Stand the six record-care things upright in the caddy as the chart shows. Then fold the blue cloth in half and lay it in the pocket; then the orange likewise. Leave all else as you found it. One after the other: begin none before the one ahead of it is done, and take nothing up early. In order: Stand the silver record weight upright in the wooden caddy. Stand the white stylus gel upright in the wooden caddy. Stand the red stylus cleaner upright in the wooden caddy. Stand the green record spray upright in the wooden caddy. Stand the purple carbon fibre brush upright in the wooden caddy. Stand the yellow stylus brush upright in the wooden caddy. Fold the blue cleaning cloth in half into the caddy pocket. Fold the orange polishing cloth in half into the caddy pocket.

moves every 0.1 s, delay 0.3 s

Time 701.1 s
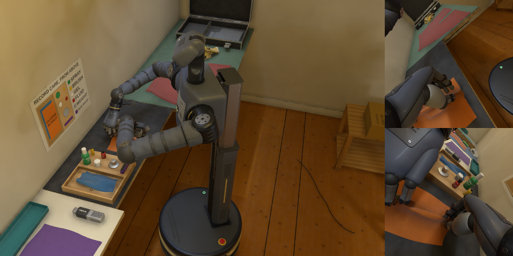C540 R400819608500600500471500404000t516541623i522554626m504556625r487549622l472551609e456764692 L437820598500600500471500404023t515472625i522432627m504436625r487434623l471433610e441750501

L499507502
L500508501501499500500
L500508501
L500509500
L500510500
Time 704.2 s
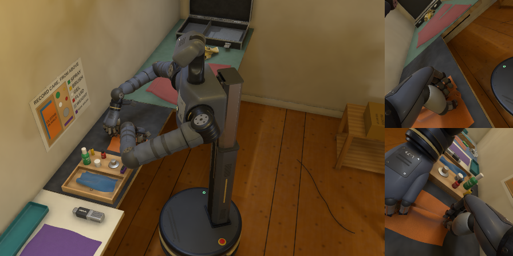C540 R401819608500600500470500404000t516541623i522554626m504556625r487549622l472551609e456764692 L437830600500600501473501404022t515479625i521436626m504449626r488448622l472446609e444759503

Li499511497r500501500l500501500
Lt501490497i500508498m500505499r500502500l500502500
hold
Lt500491497i500505499m500506498r500503500l501502500
Lt500490497i500505499m500506498l501502500
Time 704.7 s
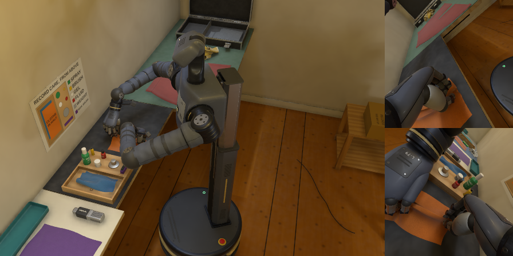C540 R401819608500600500471500404000t516541623i522554626m504556625r487549622l472551609e456764692 L437830600500600501473501404000t516463622i521445623m504451625r488450622l472448609e444760503

Lm500506498r500503500l500502500
Lt500489497i500505498l500502500
Li500506498
Lt501488496
hold
Li499506498
L499501498
L499500498
L499500499
Lt500488496i500506498
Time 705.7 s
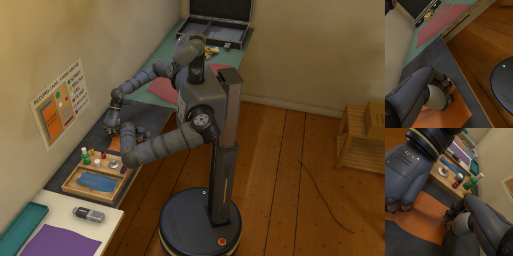C540 R401819608500600500470500404000t516541623i522554626m504556625r487549622l472551609e456764692 L437830600500600501473501404000t516463623i521446624m503452626r488453622l472451609e444759503

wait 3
L500499500
L501496499
L501493499
L501491499
L501489499
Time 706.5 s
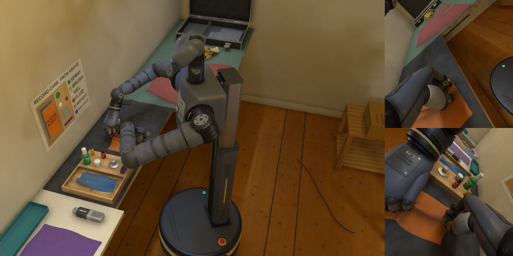C540 R400819608500600500471500404000t516541623i522554626m504556625r487549622l472551609e456764692 L437829600500600501473501404000t516462623i521447624m503452626r488453622l472451609e444759503

L501489499
L501493500
L501498500
hold
hold
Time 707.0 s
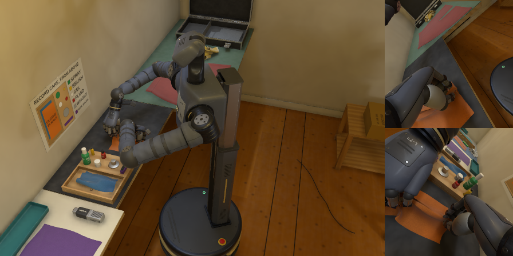C540 R400819608500600500471500404000t516541623i522554626m504556625r487549622l472551609e456764692 L437824599500600501473501404000t516462623i521447624m503452626r488453622l472451609e443756501

R500486500 L500485500
R500470499 L500470499
R498462496 L498462496
R496461491 L496461491e496476489
R493461484 L492461483500501499500e498475484
R490462477500501500500 L490462476
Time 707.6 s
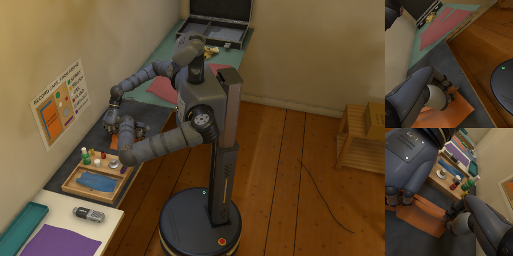C540 R400811608500600500471500404000t516541623i522554626m504556625r487549622l472551609e455761693 L437816599500600501473501404000t516462623i521447624m503452626r488453622l472451609e442751499

R488464472500502500500 L487464470500501500500
R487465469500502500500 L486466467499502500500
R486466467 L486467466
R486468466500502500500 L485468465500502500500
R485473464 L484473462
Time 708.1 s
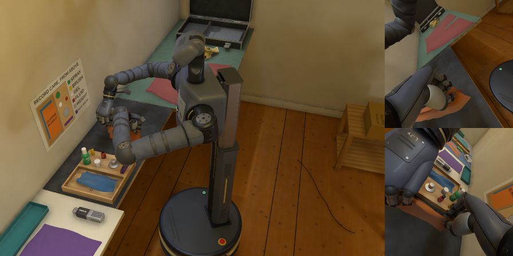C540 R395790597500600500469500405000t516541623i522554626m504556625r487549622l472551609e441764682 L432795587500600501472501404000t516462623i521447624m503452626r488453622l472451609e443739487

R485477460 L484478459e512488475
R485484457 L484484456
R484490455500501500500 L484490455500501499500
R484495454 L484496454
R484499454 L484500454
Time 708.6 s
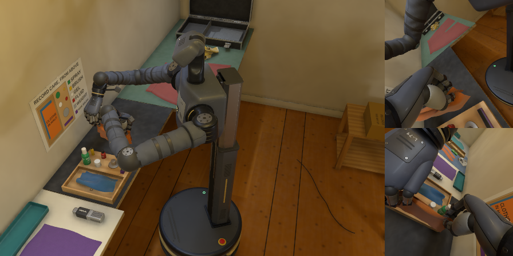C540 R388775576500600500467500406000t516541623i522554626m504556625r487549622l472551609e424763660 L424780566500600501469501405000t516462623i521447624m503452626r488453622l472451609e450734472

R485506456 L484505457499500500500e514502483
R487512461499500501500 L487512462e512502486
R491521473 L491522473e509508491
R494529485 L494529484e505512496
R496531493 L496530492
